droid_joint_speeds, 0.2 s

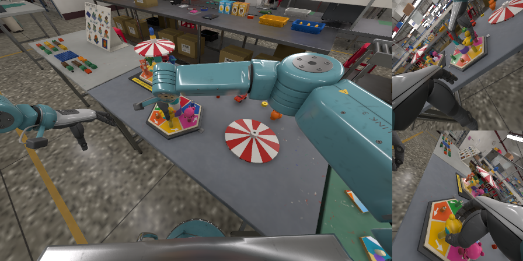R joints 101 0 -97 81 56 -68 72, 554 107 111, 1 0 -100, 95 32 1, 40, tips 15 18 124, 21 73 126, 3 73 125. L joints 33 84 -26 124 79 -53 8, 452 331 110, 0 0 -100, -87 50 0, 96, tips 15 12 123, 21 -106 124, 4 -106 125. Torso joints 240. Base. Camera 171 -3 486, 61 -2 -79, -3 -100 0

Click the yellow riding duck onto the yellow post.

[0.00, -0.03, -0.01, -0.05, 0.01, -0.01, -0.04, 0.74, 0.000, 0.036, -0.015, -0.002, -0.018, -0.010, 0.003, -0.010, -0.004, 0.00, 0.00, 0.00, 0.00, 0.00, 0.00, 0.00, 0.00, 0.000, 0.000, 0.000, 0.000, 0.000, 0.000, 0.000, 0.000, 0.000, 0.000, 0.000, 0.000, 0.00]
